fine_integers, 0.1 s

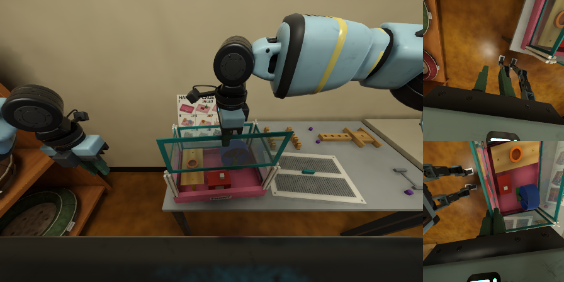R 395 -40 1147, 0 1 -100, 100 9 0, 4. L 338 329 1083, 0 0 -100, 0 -100 0, 24. Base. Head 0 45. Camera 107 0 1436, 71 0 -71, 0 -100 0
39487,-4035,114741,-21194,-23109,-75,367,33792,32859,108311,31414,24,3,2355,0,0,0,6,7868

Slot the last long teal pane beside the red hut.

39487,-4036,114241,-21201,-23105,-81,0,33774,32875,108294,31408,50,-13,2355,2,-8,0,-14,7872
